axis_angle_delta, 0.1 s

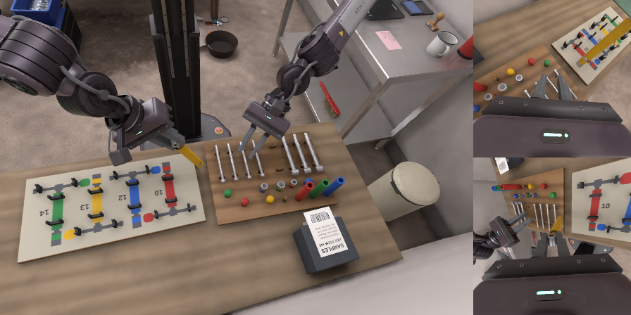R 436 -56 1018, 0 56 -83, 0 -83 -56, 17. L 442 121 937, 43 -53 -73, -68 -72 12, 22. Base. Camera 754 -50 1522, -44 21 -87, 23 97 11

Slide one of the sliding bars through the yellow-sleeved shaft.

right position: 0.1 -1.3 0.4; rotation: -1.00 0.03 0.00 12.5; gripper: 0.0
left position: -0.1 -1.8 -1.5; rotation: 0.39 0.65 0.65 16.6
base: 0.0 0.0 0.0
